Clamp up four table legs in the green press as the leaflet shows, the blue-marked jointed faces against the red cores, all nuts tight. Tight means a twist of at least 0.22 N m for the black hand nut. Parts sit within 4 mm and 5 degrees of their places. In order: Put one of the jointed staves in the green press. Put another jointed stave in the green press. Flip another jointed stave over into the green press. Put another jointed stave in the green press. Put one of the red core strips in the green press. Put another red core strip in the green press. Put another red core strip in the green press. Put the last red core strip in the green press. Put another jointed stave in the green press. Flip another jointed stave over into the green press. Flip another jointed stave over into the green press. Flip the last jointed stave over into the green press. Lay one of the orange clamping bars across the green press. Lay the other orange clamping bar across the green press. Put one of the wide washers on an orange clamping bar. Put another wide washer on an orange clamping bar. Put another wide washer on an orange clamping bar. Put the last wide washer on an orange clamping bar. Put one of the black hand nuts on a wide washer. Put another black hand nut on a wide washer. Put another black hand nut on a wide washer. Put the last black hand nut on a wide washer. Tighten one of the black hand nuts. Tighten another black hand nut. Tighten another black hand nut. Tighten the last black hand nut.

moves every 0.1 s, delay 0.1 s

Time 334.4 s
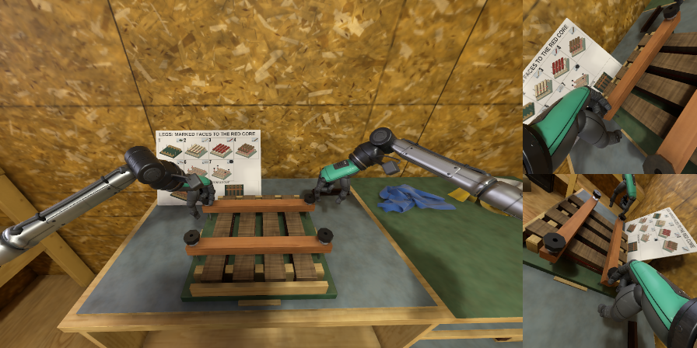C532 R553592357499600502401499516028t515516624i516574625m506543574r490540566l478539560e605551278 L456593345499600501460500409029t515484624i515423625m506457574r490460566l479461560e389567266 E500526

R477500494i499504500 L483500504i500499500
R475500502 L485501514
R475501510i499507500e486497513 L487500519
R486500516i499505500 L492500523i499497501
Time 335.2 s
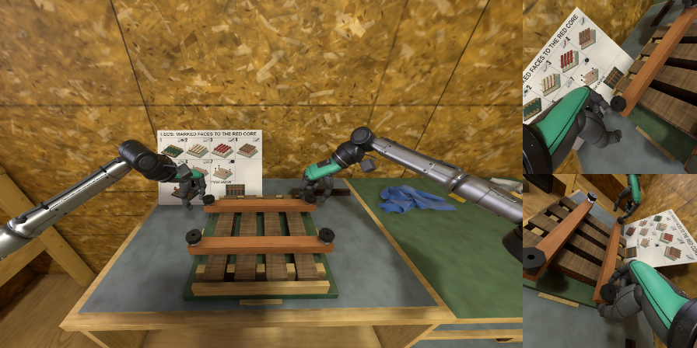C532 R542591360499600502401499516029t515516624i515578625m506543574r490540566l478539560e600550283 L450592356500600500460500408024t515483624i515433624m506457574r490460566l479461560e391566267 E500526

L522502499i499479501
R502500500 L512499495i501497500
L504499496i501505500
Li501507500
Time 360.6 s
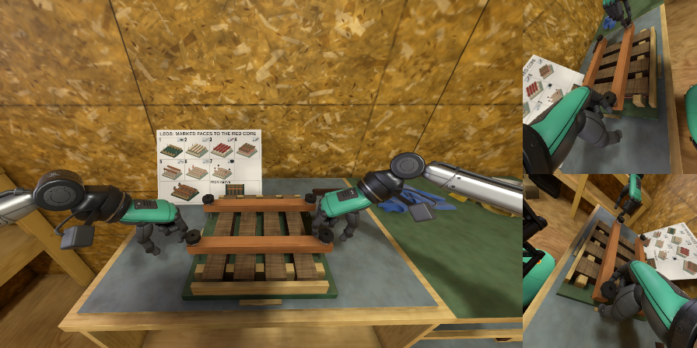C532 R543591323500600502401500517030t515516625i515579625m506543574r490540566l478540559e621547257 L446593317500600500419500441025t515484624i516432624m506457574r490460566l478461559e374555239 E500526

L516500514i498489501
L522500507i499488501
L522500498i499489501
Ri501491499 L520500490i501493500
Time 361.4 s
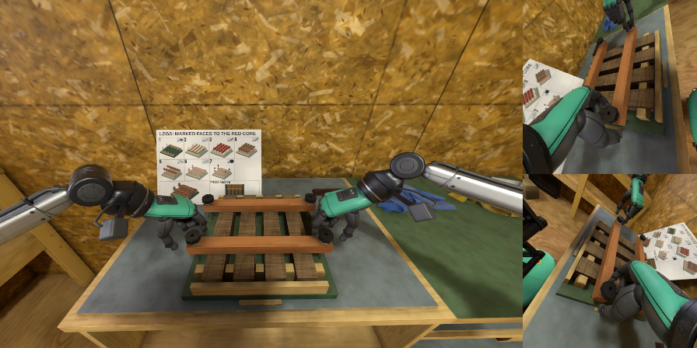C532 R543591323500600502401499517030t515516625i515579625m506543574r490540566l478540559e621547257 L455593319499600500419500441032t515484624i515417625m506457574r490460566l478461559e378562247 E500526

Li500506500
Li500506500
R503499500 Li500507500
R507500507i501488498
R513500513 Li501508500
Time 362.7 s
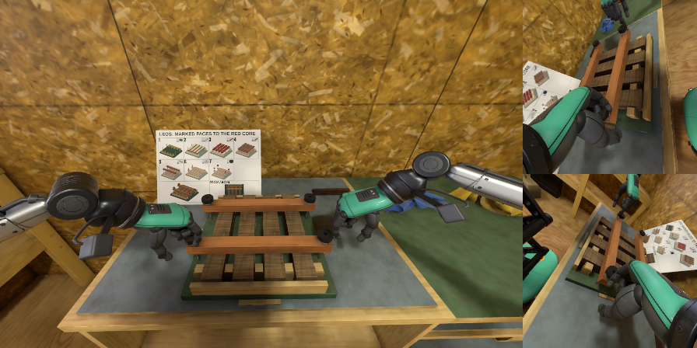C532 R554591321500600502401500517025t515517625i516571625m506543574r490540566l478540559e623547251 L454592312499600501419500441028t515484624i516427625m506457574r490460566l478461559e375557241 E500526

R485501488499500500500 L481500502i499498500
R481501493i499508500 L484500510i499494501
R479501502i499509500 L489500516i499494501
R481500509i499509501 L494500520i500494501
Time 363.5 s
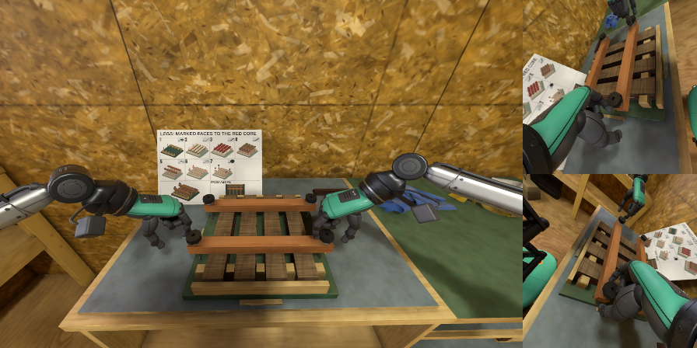C532 R544591323500600501401500517031t515516625i515582625m506543574r490540566l478540559e622548256 L447592320500600500419500441027t515484624i515427625m506457574r490460566l478461559e376558242 E500526

R516500512i500496500 L522500497i500491501
R519500505i500494500e503496495 L518499488
R519499497i500494500 L512499483i500502500e497494496
R518499491i501493500 L506500480i500505500
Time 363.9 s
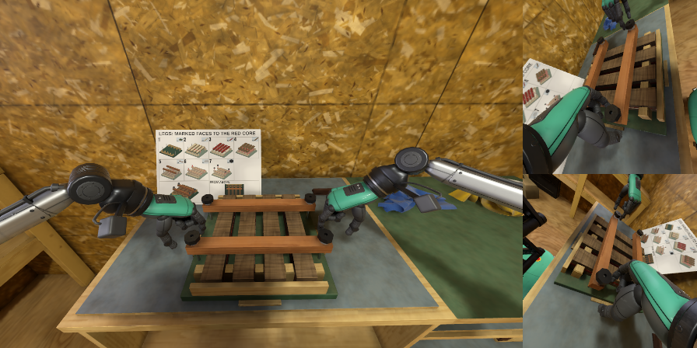C532 R550591327500600501401500517031t515516625i514583625m506543574r490540566l478540559e620548257 L454593319499600500419500441033t515484624i515416626m506457574r490460566l478461559e378563247 E500526

R512500484i502492500 L499499480i501507500
R505500480 L492500481i501508500
R496500478i502496500 L485500486i501509499
R488500480 L480500492i500510499
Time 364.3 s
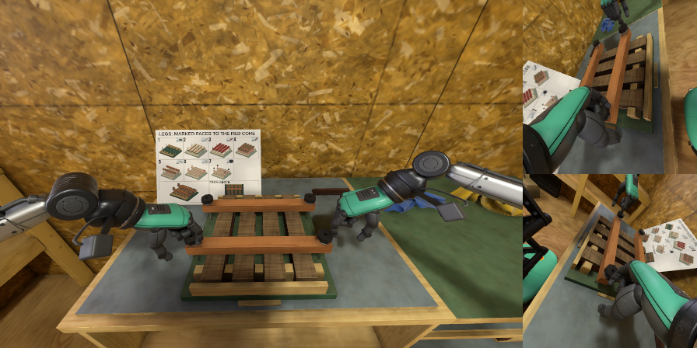C532 R553591320500600501402499517027t515516625i515573625m506543574r490540566l478540559e624546250 L453593311499600500419500441031t515484624i515420626m506457574r490460566l478461559e373554239 E500526

R483500487i501502500 L479499502
R481500494i500504500 L482500511
R481500502i500505500 L489501517i500498500
R482500509i499506501 L495500520i499495501
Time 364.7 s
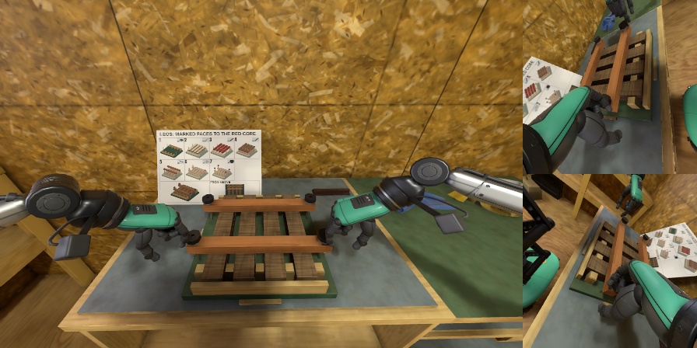C532 R548591317500600501401500517026t515517625i516572625m506543574r490540566l478540559e624546250 L447593313499600501419500441027t515484624i516428625m506457574r490460566l478461559e373550236 E500526

R488500516i499507501 L502500520i499493501
R496500520i498506501 L508501520i498490501
R505500522i498504500 L516501515i499488501
R512501520 L522501508i499487501
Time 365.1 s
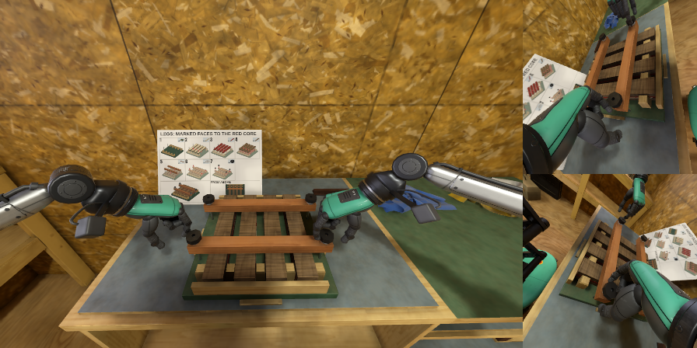C532 R544591322500600501401500516030t515517625i516581626m506543574r490540566l478540559e622548256 L447593320500600500419500441026t515484624i515429625m506457574r490460566l478461559e376557242 E500526

R519500514i499498499 L522500498i500489500
R524500505i499495499 L519500489
R525499496i500494499 L512499482i501500500
R523499489i501492500 L506499479i501505500
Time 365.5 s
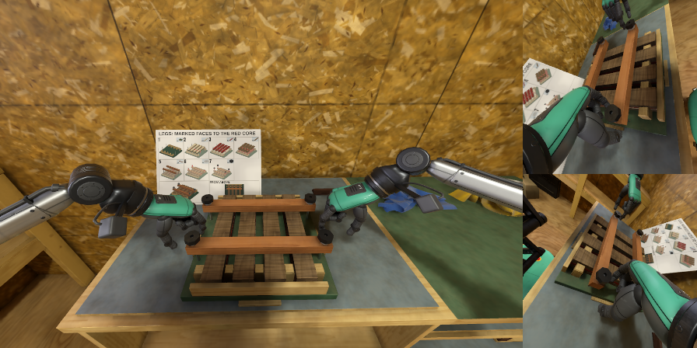C532 R551592327500600501401500517032t515516625i513583625m506543574r490540566l478540559e621548257 L454593319499600500419500441033t515484624i514416625m506457574r490460566l478461559e378562246 E500526

R513499484i502493500 L497499479i500506500
R501500483i501498500 L489500480i500508500
R490499483i500501501 L481501484i500509500
R485499484 L476501490i500510500
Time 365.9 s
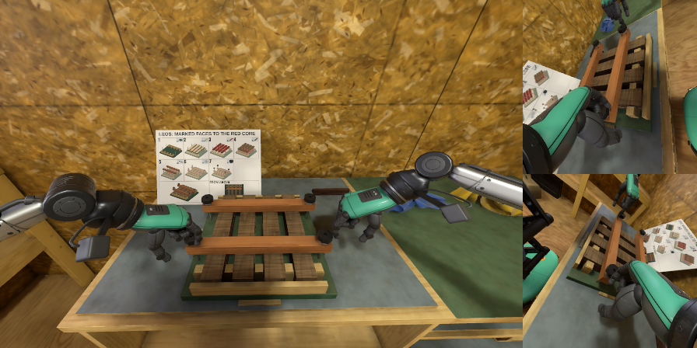C532 R554592321500600501401500517028t515516625i515576625m506543574r490540566l478540559e623547250 L453593311499600501419500441031t515484624i515419625m506457574r490460566l478461559e374556240 E500526

R480499488i500502500 L479500501
R477501493i500505500 L486499512i500499500
R474501503i500507500e494500516 L493500520
R475501511i499509501 L498500523
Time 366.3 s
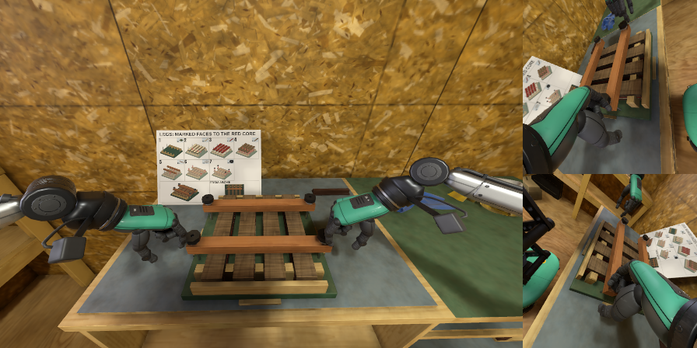C532 R547591317500600501401500517026t515517625i516573625m506543574r490540566l478540559e624547250 L446593312499600501419500441028t515484624i515425625m506457574r490460566l478461559e372548234 E500526

R486500517 L504500523i499496500
R499500518 L511501522i499492500
R510500518i500498500 L521501517i499490501
R516500516501500500500 L527500510i499489501
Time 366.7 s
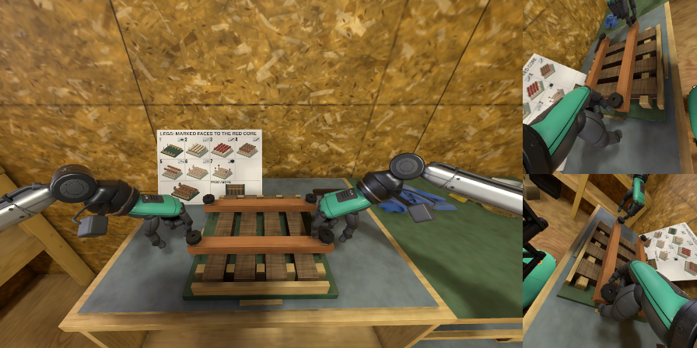C532 R543591323500600501401500517030t515517625i515580626m506543574r490540566l478540559e622548257 L448593321500600500419500441027t515484624i515428625m506457574r490460566l478461559e376559242 E500526

R520500512 L523499498i500492501
R523499506i500494499 L514499488i500497500
R525499497i501492499 L507500480i501503500
R524499489i501492499 L502500477
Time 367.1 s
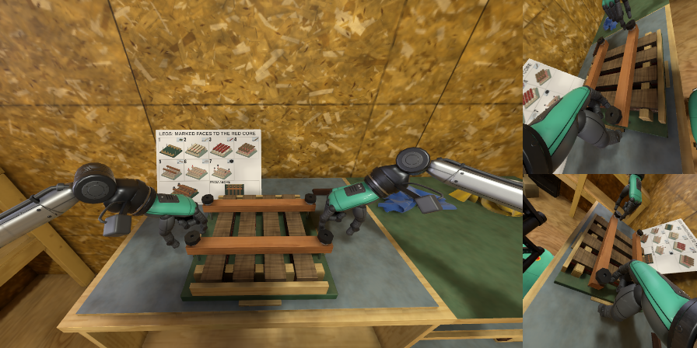C532 R551591327500600502401500517031t515516625i514581625m506543574r490540566l478540559e621548257 L455593319499600500419500441031t515484624i515418626m506457574r490460566l478461559e379564248 E500526

R514500484i502494500 L496499477i500504500
R501500482i500499500 L489500479i500506500
R490500482i500502501 L480500483i500508499
R485499483 L475500489500499500500i500508499
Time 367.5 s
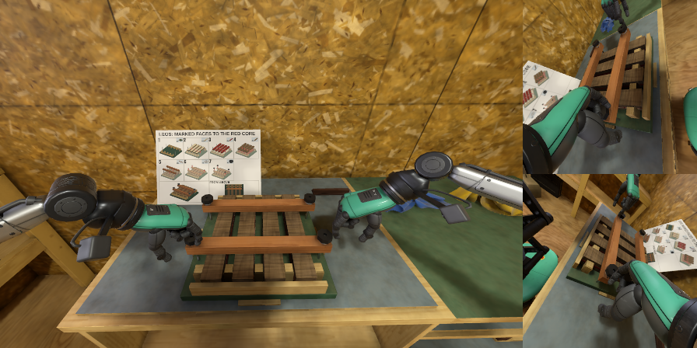C532 R554592321500600502401500517028t515516625i515575625m506543574r490540566l478540559e623547250 L453593311499600501419500441031t515484624i515419626m506457574r490460566l478461559e374557240 E500526

R481499488i500502500 L479500501
R477500493i500506500 L487500512i500499500
R474501503i499508500 L494500519
R475501511i499509501e490501523 L498500523
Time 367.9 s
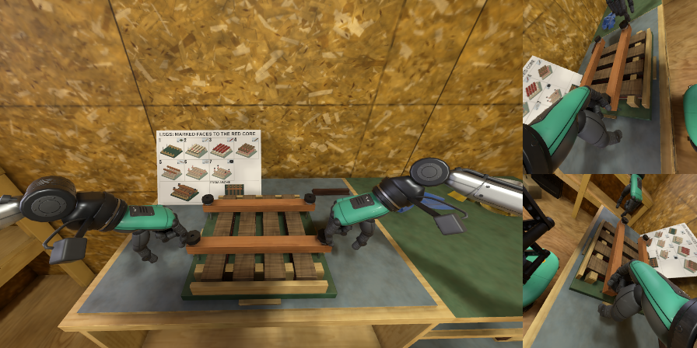C532 R547591317500600502401500517026t515517625i516572625m506543574r490540566l478540559e624547250 L446593312499600501420500441028t515484624i515425625m506457574r490460566l478461559e372548234 E500526

R486500517i498508501 L503500524i499496501
R498500517i500501500 L510501523i498491501
R503500512i500497500 L520501518i498487502
L527501512i498483502
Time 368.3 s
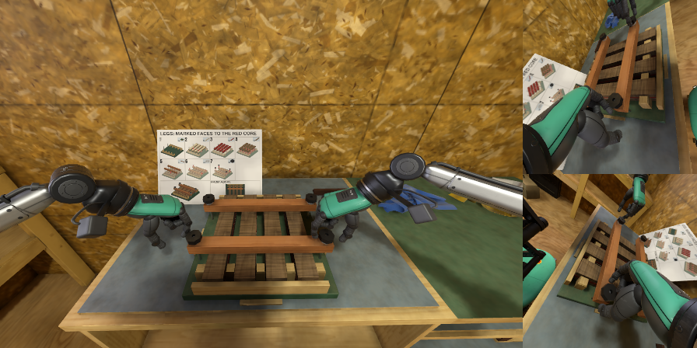C532 R543591323500600502401500517030t515517625i515579626m506543574r490540566l478540559e621548257 L449592321500600501420500440023t515484624i515434624m506457574r490460566l478461559e378562245 E500526

Ri500498500 L526501499i499481502
L518500489i500488500
L506499489i501502500
Ri500496500 Li501506500
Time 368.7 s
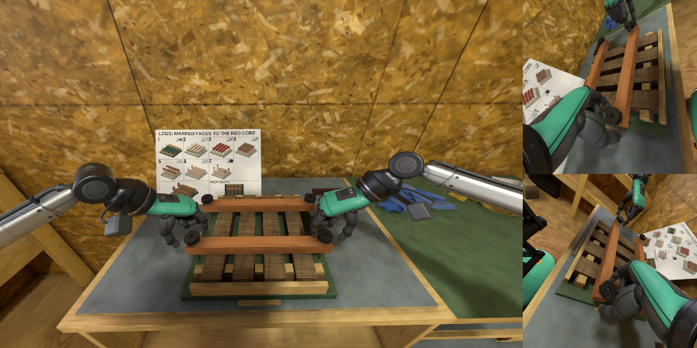C532 R542591323500600502401500517030t515516625i515581626m506543574r490540566l478540559e620548257 L455593319499600501420500441033t515484624i514416626m506457574r490460566l478461559e379565248 E500526

R500500500i501495499 Li501507500
Ri501495499
L501500500i500504499
Ri500495500 Li500504499
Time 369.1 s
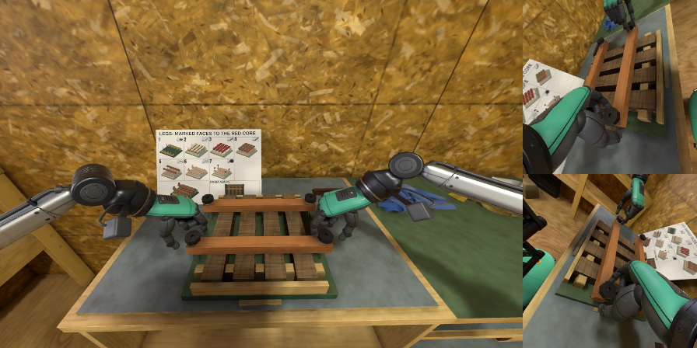C532 R543591323500600502401500517030t515516625i515579625m506543574r490540566l478540559e621548257 L455593319499600501420500441031t515484624i515420626m506457574r490460566l478461559e379565247 E500526

R498500500t500505500i500499500 L502500501t500496500i500500499
R494500501 L505500504500501500500
R493500501500501500500t500505500i501500500 L506500505t500496500
R496500501t500505500i500501500 L504500503500501500500t500496500i500500501
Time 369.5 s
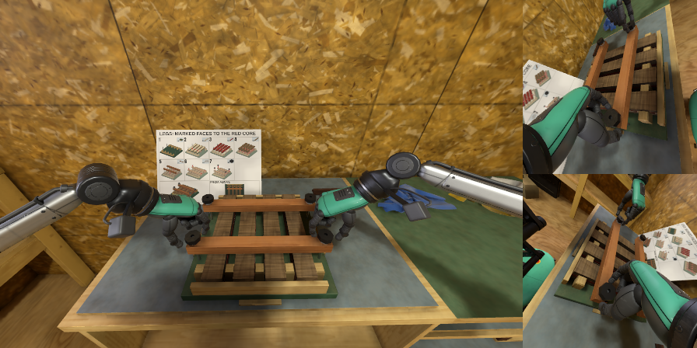C532 R541591323500600502401500517025t515520625i515579625m506543574r490540566l478540559e620548258 L457593320499600500419500441027t516481624i515421625m506457574r490460566l478461559e380566249 E500526

R499500500500501500500t500504500 L501499501500501500500i500500501
Rt500504499i500495500 Li500503500
R499500500500509500500t501514496i501484498m500500498r500500498l501500499 L500500500500509500500t500487497i501514498m500500498r500500498l501500499
R499500501500524500500t503526492i503473494m500500497r500500497l501500497 L500500500500524500500t502475493i503526494m500500497r500500497l501500497
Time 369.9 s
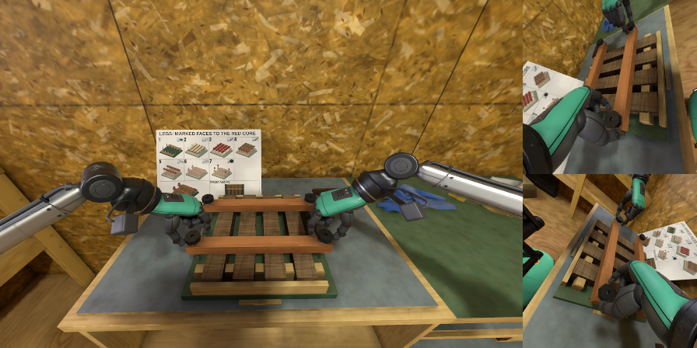C532 R541592323500600502402500519022t515522625i515576625m506543574r490540566l478540559e620548259 L457593321499600500418500443025t516479625i515423625m506457574r490460566l478461559e381567250 E500526

R499500500500536500500t504533488i504471490m500500497 L500499500500536500500t503467488i504530490m500500497r500500497
R499500500500542500500t505533488m500500497r500500497l500500498 L500499501501541500500i503525491m500500497r500500497l500500497
R500500501500543500500t508536486i503471489m500500497r500500497l500500498 L501499501500543500500t499466487i503529489m500500497r500500497
R500499502501543500500t511536487m500500497l500501498 L501499500500544500500m500500497r500500497l500500498
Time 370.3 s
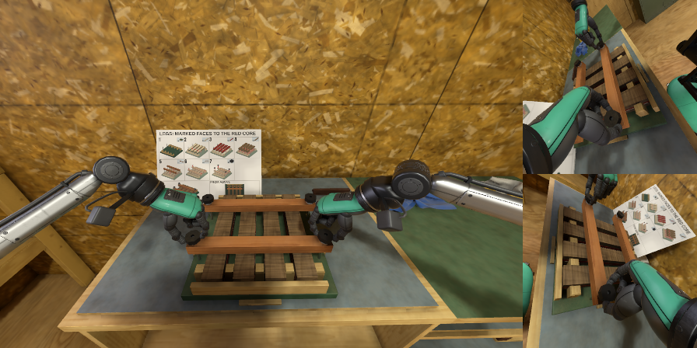C532 R541592323500600500422500563016t509525623i518569624m506543570r491540562l479540556e623547253 L457593321499600501401499488016t522474623i515431624m506457570r490460562l479460556e385570256 E500526

R501499502501540500500t513535487m500500497r500500497l501501498 L501499500500544500500t494468488m500500497r500500497l500499498
R501499502501534500500t515536486m500500497l500501498e498497507 L501499500500544500500m500500497l500499498
R502499502501529500500t517536486i501473490m500500497r500501497l500501498 L501499499499540501500t493468488i506530489m500500497r500499498l500499498e521492528
R502499502501526500500 L501499499499534501500e513484522
